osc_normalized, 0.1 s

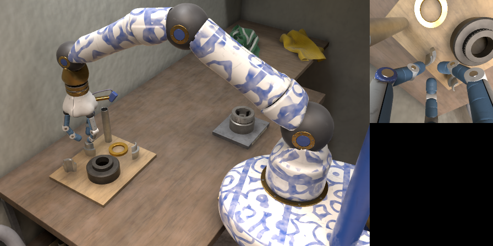R 644 0 91, 0 0 -100, -13 99 0, 22, tips 0 -19 147, 17 10 146, -17 10 146. Base. Camera 68 760 817, 27 -75 -60, -94 -35 1

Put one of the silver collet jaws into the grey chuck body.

[-0.006, 0.003, -0.056, 0.007, 0.012, 0.000, 0.69, 0.000, 0.000, 0.000, 0.000, 0.000, 0.000, 0.000, 0.000, 0.000, 0.000, 0.000, 0.000]
